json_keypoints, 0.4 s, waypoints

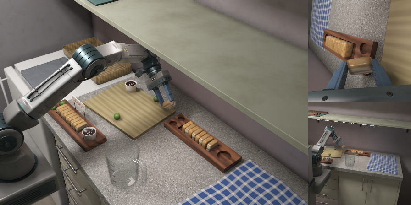R 696 -95 95, -8 -75 -66, -31 64 -70, 45. Base. Camera -56 -1026 979, 48 65 -60, 81 -59 0
{"arm": {"points": [705.8, -4.7, 173.7, 706.1, -115.7, 117.7, 686.0, -73.9, 72.4]}, "base": [0.0, 0.0, 0.000]}

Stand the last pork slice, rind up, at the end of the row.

{"arm": {"points": [703.4, -50.9, 153.9, 728.7, -159.5, 99.0, 674.1, -139.0, 71.3]}, "base": [-0.2, 0.0, 0.001]}
